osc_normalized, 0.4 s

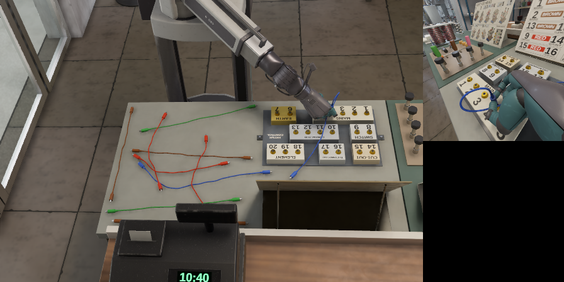R 362 567 47, -43 51 -75, 84 54 -12, 0, tips 17 38 105, 19 58 104, 7 32 73, -8 28 66, -17 31 58. Base. Camera 1724 432 1484, -63 -15 -76, -13 99 -9

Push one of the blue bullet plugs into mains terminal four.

[-0.011, -0.038, -0.017, 0.083, 0.084, -0.001, 0.99, 0.000, 0.000, 0.000, 0.000, 0.000, 0.000, 0.000, 0.004, -0.009, 0.001, 0.001, -0.014, 0.003, 0.000, -0.006, 0.000, 0.000, 0.000]
